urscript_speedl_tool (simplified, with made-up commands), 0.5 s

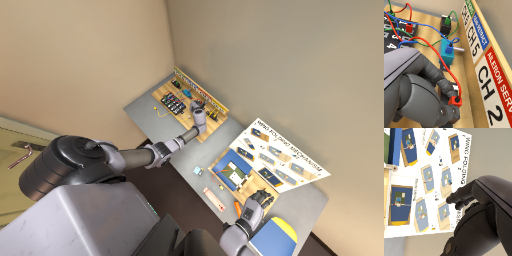R 317 668 -120, 86 51 -3, 14 -17 97, 96, tips 15 -12 123, 26 105 124, 5 106 125, -16 106 122, -40 102 103. L 63 807 506, 52 65 56, 82 -19 -54, 1, tips 15 -36 125, 21 -57 126, 5 -45 63, -12 -43 56, -28 -40 52. Base. Head 46 69. Camera 873, 0 93 36, 100 0 0

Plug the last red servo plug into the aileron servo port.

right: speedl(in_tool([0.000, 0.000, 0.000, 0.00, 0.00, 0.00]), a=5)
right: rq_move(0)
right: set_thumb([0.000, 0.000, 0.000])
right: set_index([0.000, 0.000, 0.000])
right: set_middle([0.000, 0.000, 0.000])
right: set_ring([0.000, 0.000, 0.000])
right: set_little([0.000, 0.000, 0.000])
left: speedl(in_tool([-0.007, -0.002, 0.006, -0.03, -0.03, 0.01]), a=5)
left: rq_move(255)
left: set_thumb([0.000, 0.000, 0.000])
left: set_index([0.000, 0.000, 0.000])
left: set_middle([0.000, 0.000, 0.000])
left: set_ring([0.000, 0.000, 0.000])
left: set_little([0.000, 0.000, 0.000])
set_base([0.000, 0.000, 0.000])
set_head([0.00, 0.00])
